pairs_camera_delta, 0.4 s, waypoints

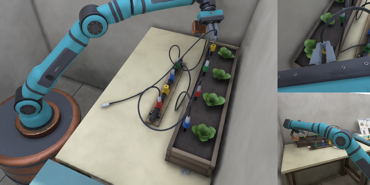R 354 -260 1032, 16 98 -13, -98 14 -13, 12. Camera 762, 0 -68 -74

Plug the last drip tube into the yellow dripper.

position x=+2 y=+13 z=+13 grip=-11
